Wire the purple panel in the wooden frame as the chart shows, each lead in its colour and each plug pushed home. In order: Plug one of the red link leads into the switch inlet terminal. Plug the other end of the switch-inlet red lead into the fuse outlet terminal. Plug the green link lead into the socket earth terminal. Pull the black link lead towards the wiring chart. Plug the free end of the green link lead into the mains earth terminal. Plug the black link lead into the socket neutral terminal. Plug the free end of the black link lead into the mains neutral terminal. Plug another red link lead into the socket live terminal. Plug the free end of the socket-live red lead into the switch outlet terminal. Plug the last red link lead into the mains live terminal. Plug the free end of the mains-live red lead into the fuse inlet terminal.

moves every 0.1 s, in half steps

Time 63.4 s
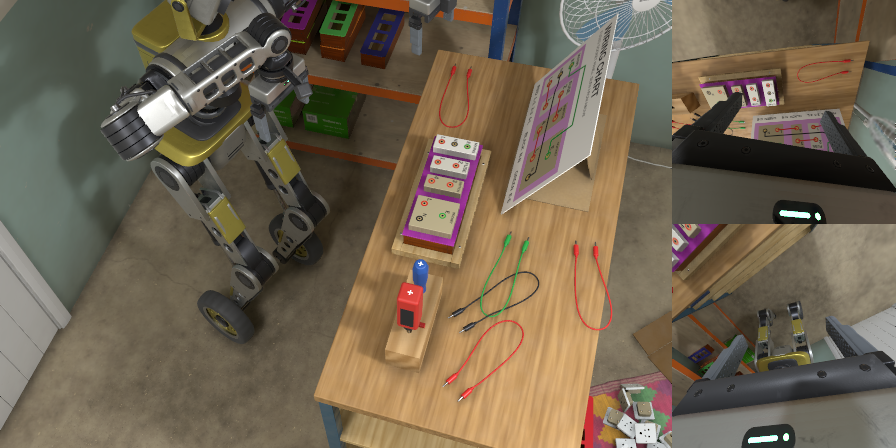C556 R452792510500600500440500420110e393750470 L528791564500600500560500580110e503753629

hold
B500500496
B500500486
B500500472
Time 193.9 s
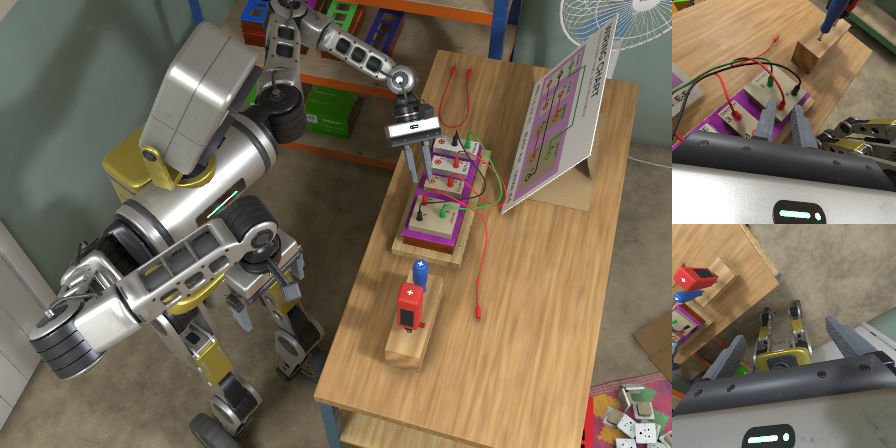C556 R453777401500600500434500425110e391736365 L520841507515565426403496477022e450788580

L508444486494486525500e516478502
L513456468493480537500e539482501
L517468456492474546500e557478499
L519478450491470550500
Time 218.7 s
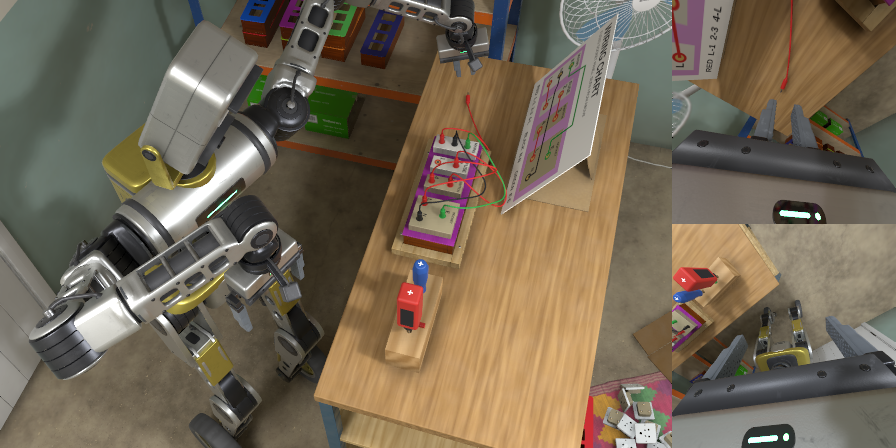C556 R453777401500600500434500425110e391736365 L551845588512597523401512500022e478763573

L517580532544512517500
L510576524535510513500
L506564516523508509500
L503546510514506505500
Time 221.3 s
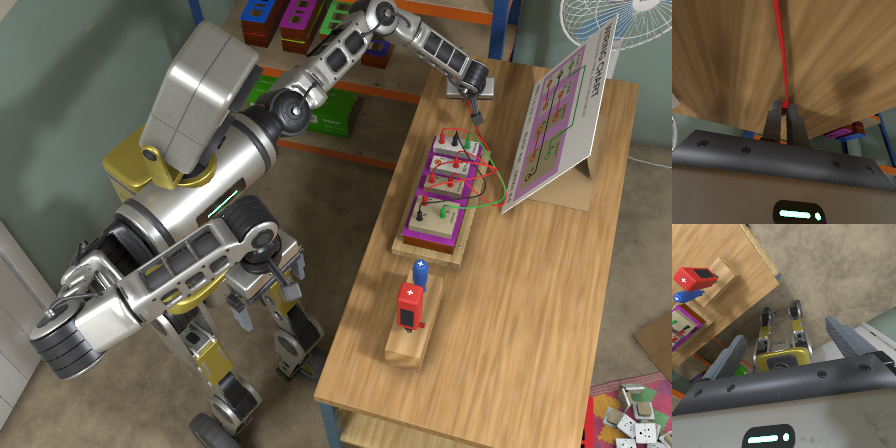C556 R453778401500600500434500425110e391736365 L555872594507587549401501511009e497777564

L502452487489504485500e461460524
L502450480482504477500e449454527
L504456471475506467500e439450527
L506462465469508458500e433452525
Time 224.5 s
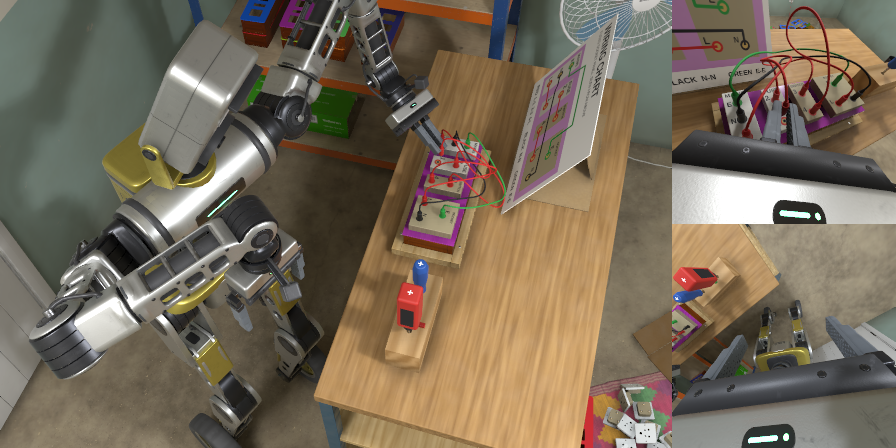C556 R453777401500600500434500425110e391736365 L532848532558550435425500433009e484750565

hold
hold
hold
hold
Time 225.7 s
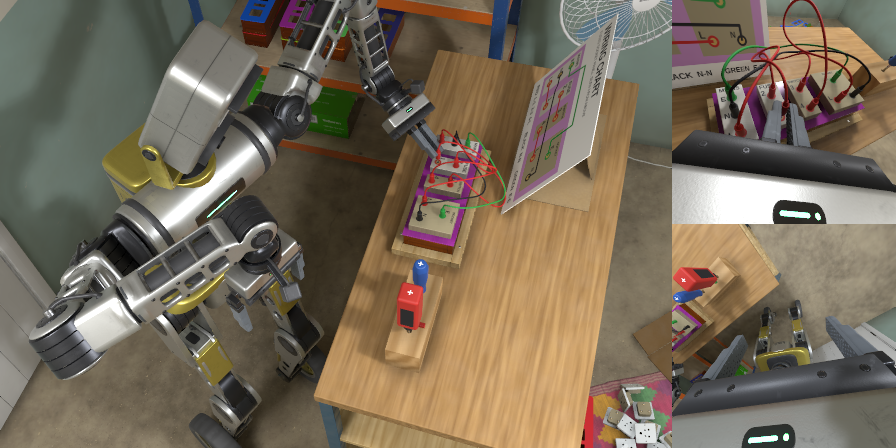C556 R453777401500600500434500425110e391736365 L530850530558550436426500433009e484751565

L500512500
L500510500
L500512500
L500516500
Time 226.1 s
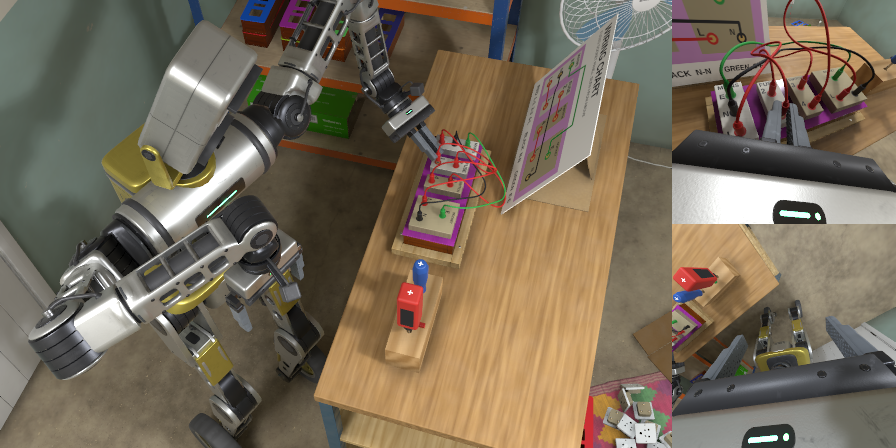C556 R453777401500600500434500425110e391736365 L530852530559549436426500433009e485753566

L500518500
L500518500
L500520500
L500522500
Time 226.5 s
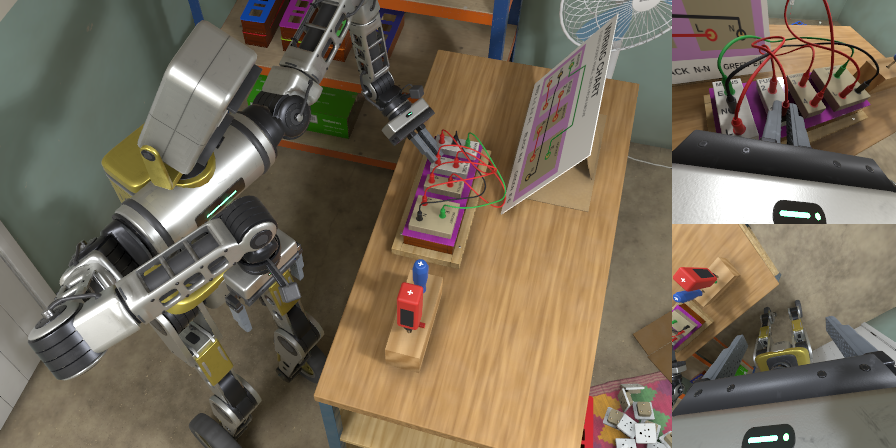C556 R453778401500600500434500425110e391736365 L530853530559548435426500433009e486756566

L500518500
hold
L500514500
L500510500
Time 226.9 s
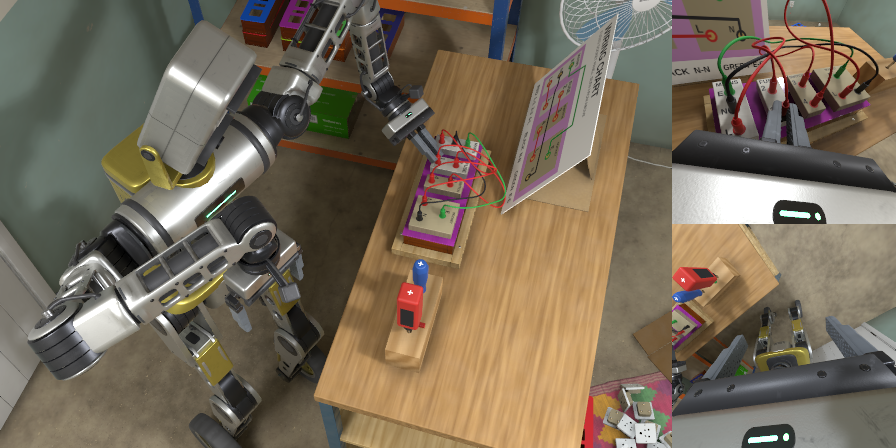C556 R453778401500600500434500425110e391736365 L530853530559548435426500433009e487756566

L500506500
L500504500
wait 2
L500500500500500500500
hold
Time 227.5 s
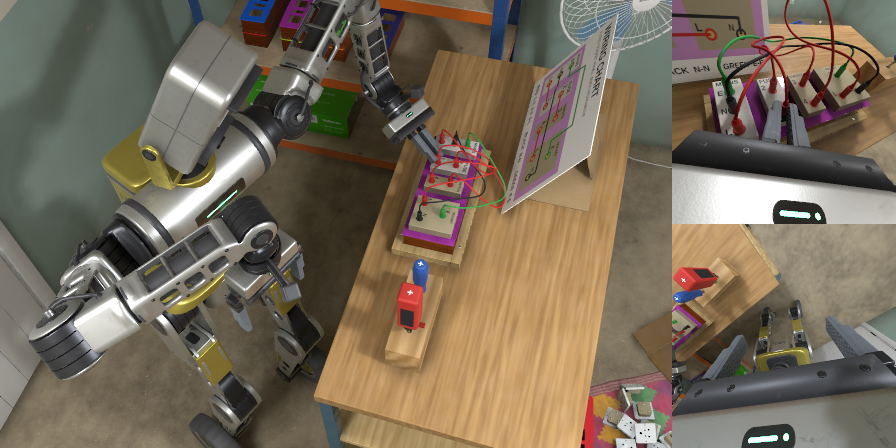C556 R453777401500600500434500425110e391736365 L531853530559549435426500433009e486755566

hold
hold
L500500500500500500513
hold
hold
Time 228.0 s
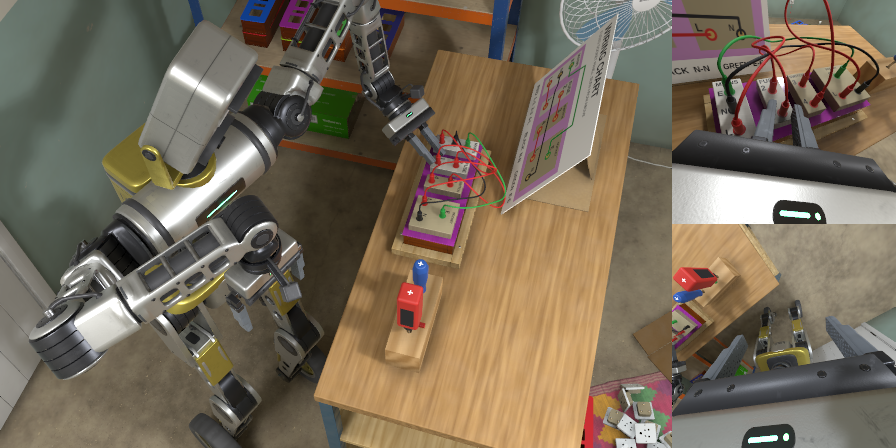C556 R453777401500600500434500425110e391736365 L531853530559549435426500433022e486755566

hold
L497494505
L484476518502500501500
L472454529
L467432535
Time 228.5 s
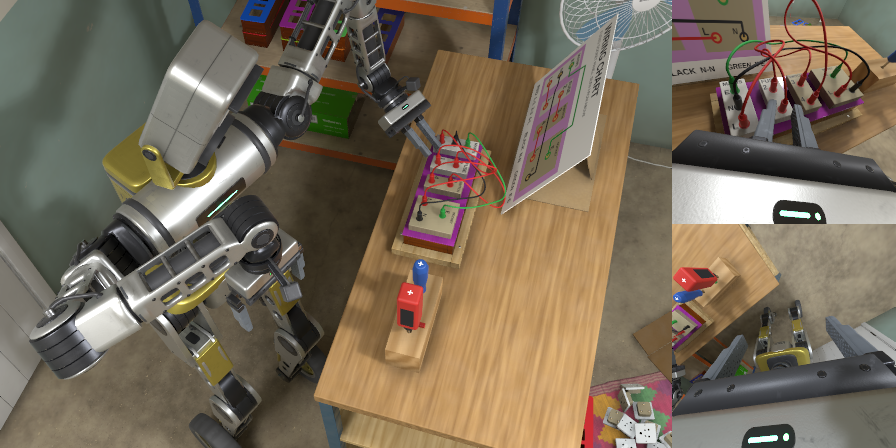C556 R453777401500600500434500425110e391736365 L528850533559549436426500433022e484750565

L467418535
L470412535
L472414532
L477426525
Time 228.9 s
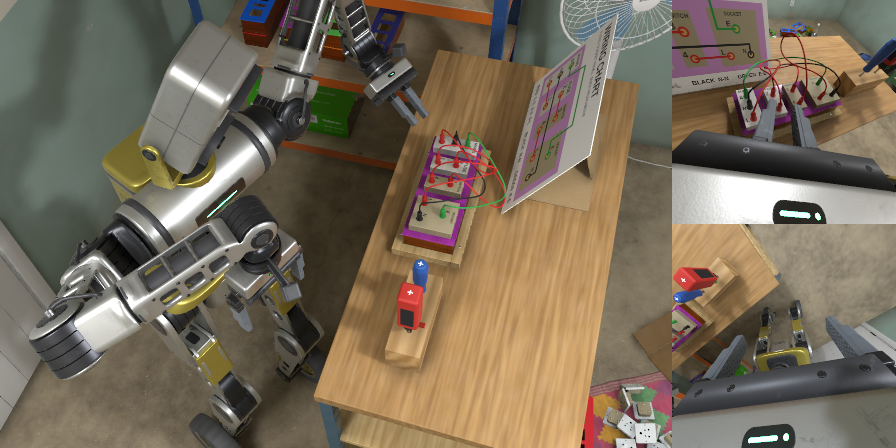C556 R453777401500600500434500425110e391736365 L521829542559550436426500433022e476734557

L482446519
L492474511
hold
hold
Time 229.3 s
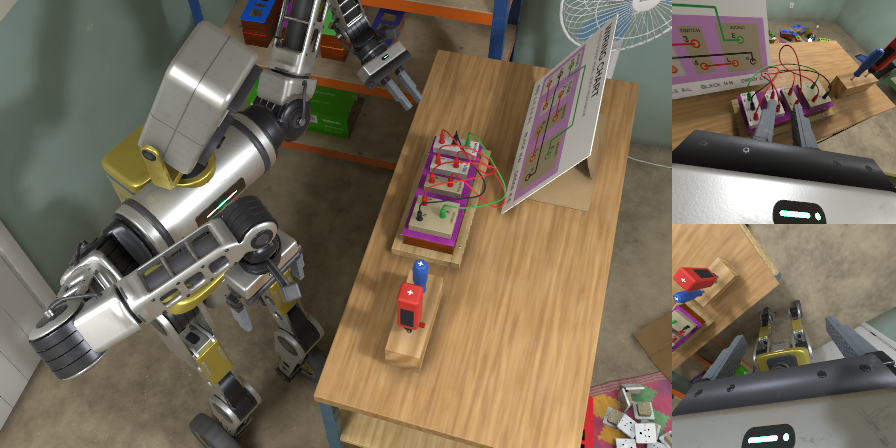C556 R453777401500600500434500425110e391736365 L518822544559550436426500433022e474729553

hold
hold
hold
hold
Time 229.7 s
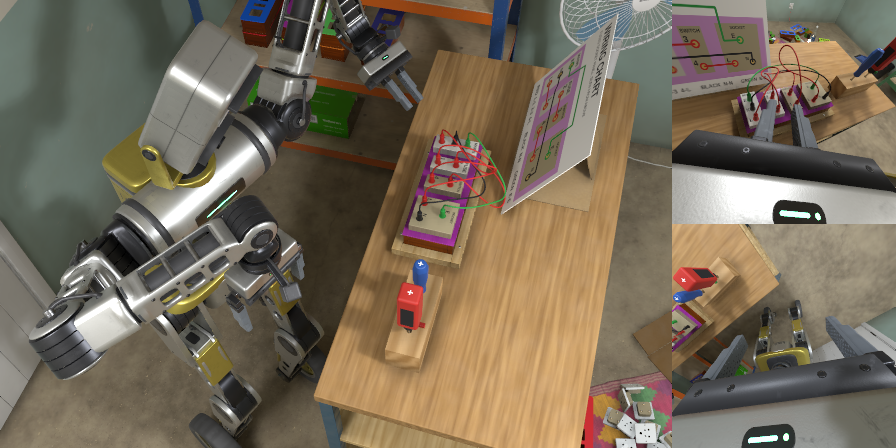C556 R453777401500600500434500425110e391736365 L518822544559549436426500433022e474729553

hold
hold
hold
hold
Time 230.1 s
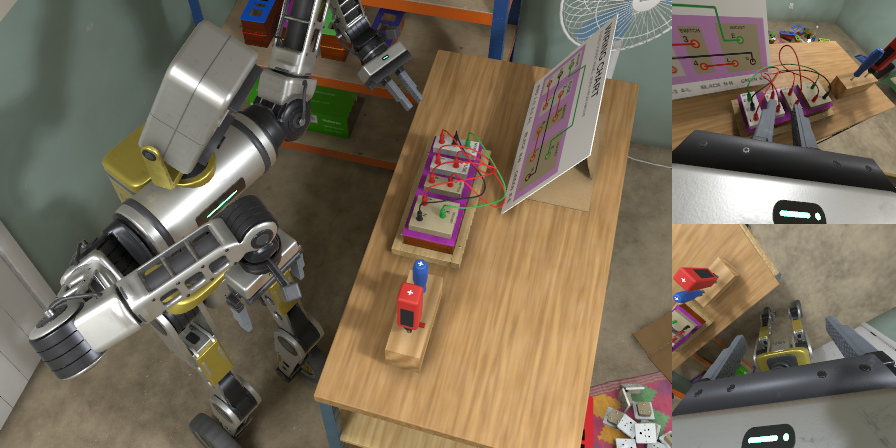C556 R453777401500600500434500425110e391736365 L518822544559549436426500433022e474729553

done
